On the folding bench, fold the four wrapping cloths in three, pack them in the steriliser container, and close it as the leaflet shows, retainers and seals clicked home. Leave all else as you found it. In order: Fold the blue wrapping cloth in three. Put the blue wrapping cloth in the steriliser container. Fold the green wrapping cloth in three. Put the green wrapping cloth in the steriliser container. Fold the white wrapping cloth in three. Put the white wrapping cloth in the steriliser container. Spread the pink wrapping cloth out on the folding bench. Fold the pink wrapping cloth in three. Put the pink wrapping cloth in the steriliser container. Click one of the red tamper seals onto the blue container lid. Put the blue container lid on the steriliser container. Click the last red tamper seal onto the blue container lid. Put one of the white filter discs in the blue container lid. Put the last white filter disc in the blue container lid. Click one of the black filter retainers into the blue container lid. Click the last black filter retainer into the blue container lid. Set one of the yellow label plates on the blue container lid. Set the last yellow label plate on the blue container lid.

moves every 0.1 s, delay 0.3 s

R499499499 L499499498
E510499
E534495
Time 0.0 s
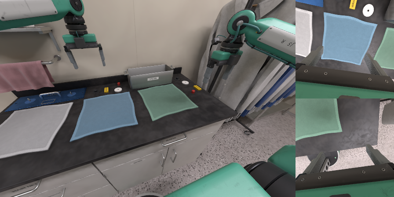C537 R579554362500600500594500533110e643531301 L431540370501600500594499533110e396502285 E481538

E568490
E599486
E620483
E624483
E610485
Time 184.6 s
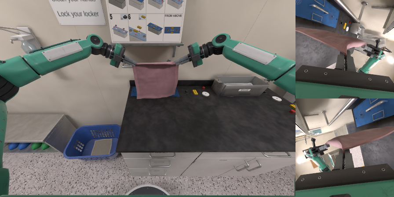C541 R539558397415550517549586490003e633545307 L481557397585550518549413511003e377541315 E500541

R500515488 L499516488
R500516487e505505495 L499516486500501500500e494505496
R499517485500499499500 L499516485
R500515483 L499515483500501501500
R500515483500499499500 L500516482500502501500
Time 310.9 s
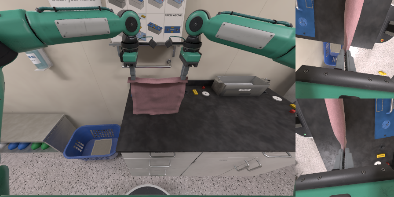C541 R542563361500600500500500600004e620523311 L481562361500600500500500400004e400511317 E500541

R499513488 L499513488
R499514484 L499513484e495503499
R499514482 L499514482e495503499
R500514482 L500514482e495504500
R500514483 L500515482499500499500e495505500
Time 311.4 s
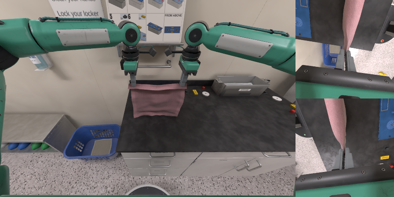C541 R542571356500600500500500600004e623527310 L481569356499600500500500400004e397513317 E500541

R499514484 L500514483
R499514483 L499514482
R499514482e505503497 L499514482500501500500
R499514482 L499514482
R500515482 L500514482
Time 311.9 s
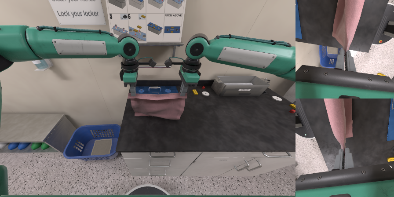C541 R542579348500600500500500600004e627530308 L482577347500600500501500400004e394515316 E500541

R500515483 L500515483
R499514484 L500515484
R499512488 L499512488
R499510493 L499510493
R500510496 L499510496
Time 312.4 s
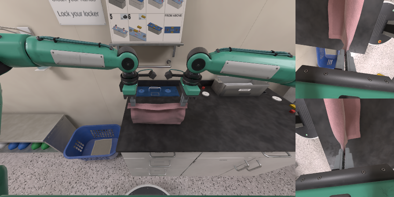C541 R542587339500600500500500600004e630533307 L482586339500600500500500400004e393517317 E500541

R500510498 L500510498e502503502
R500511503 L500510503
R500512508 L500511508
R500512512 L499513512
R499512513e495503506 L499513513
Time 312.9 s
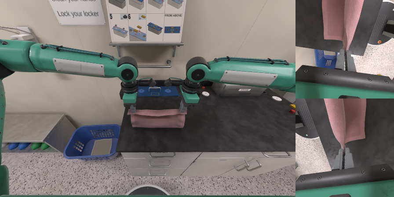C541 R542593336500600500500500600004e630536307 L481592336500600500500500400004e393519318 E500541

R499511513 L500512513
R500510511 L500510511
R500507507 L499507506
hold
hold
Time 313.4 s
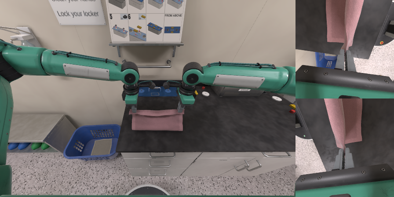C541 R542600343500600500500500600004e629539310 L482599343500600499500499400004e394524321 E500541

hold
hold
hold
hold
hold
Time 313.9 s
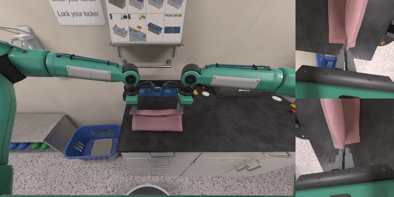C541 R542602345500600500500500600004e629539310 L481600344500600500500500400004e394524321 E500541

L500499499
hold
hold
hold
hold
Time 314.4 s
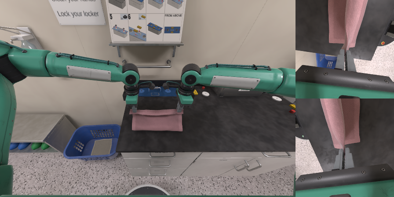C541 R542602345500600500500500600004e629539310 L481600344500600500500500400004e394524321 E500541

hold
hold
R500496505 L500496505
R500493511500500499500 L500494511
R500492513 L500493514
R500493513 L499493514
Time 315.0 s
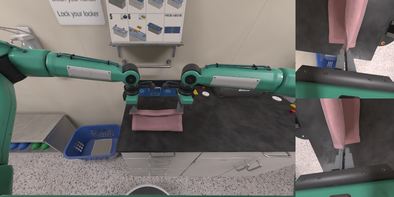C541 R542602345500600500500500600004e628539310 L481600345500600500500500400004e395524321 E500541

R500494514 L500495514501500500500
R499497514 L500497514e506499502
R499498514 L500498515
R500498513 L499498514
R500498508 L499499508
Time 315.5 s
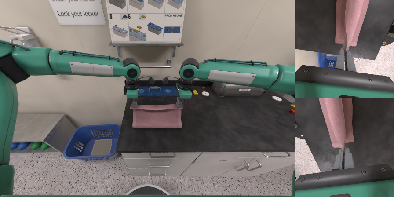C541 R542598353500600500500500600004e626538313 L482597352500600500501500400004e396524322 E500541

hold
hold
hold
hold
hold
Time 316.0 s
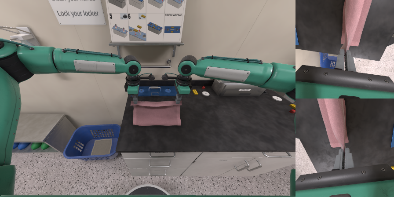C541 R542598357500600500500500600004e624538313 L481597357500600500500500400004e397524322 E500541

hold
hold
hold
hold
hold
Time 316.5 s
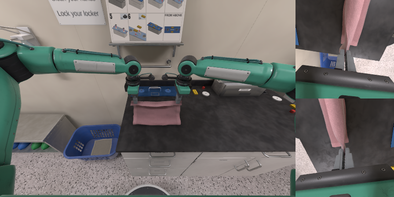C541 R542598357500600500500500600004e624538314 L481597357500600500500500400004e397524322 E500541

hold
hold
hold
R500493492 L500492491
R500487484e503491495 L500486483
R500483479 L499483479
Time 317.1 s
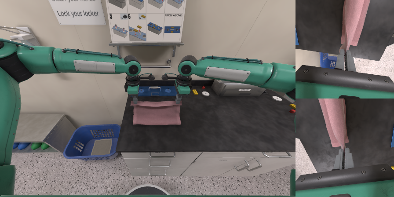C541 R542598357500600500500500600004e624538314 L481597357500600500500500400004e397525322 E500541

R499483480 L499483479
R499485483 L500485482
R499485484499500501500 L500485485
R500485485 L499485485e498490494
R500486485500500500500 L499486485
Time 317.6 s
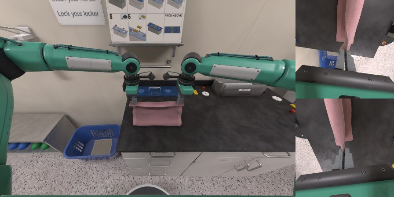C541 R542591349501600500500500600004e627534310 L481590349500600501500501400004e395520319 E500541

R500493488 L500493488
R499501492 L500501492
R499505495 L500505495
R499505495 L500506495
R500505495 L499505495
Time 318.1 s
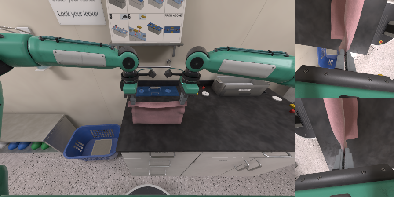C541 R542586343500600500500500600004e629532308 L481585342500600500500500400004e393517317 E500541

R500506498 L499506498
R499509504 L500508504
R499511509 L500511509
R500513512 L500514512
R500515512e496504505 L499515512
